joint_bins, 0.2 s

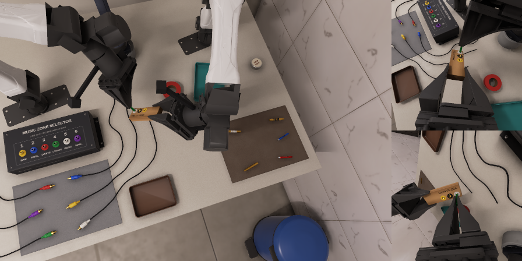R joints 75 -14 127 40 115 -64, 237 -54 123, 51 29 -81, -57 -59 -58, 4. L joints 28 25 89 72 43 68, 292 2 139, -41 -61 -68, -72 68 -18, 33. Camera 559 -65 811, -24 20 -95, 46 89 7

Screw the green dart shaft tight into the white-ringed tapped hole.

120 136 114 133 123 207 0 128 128 128 128 128 128 97
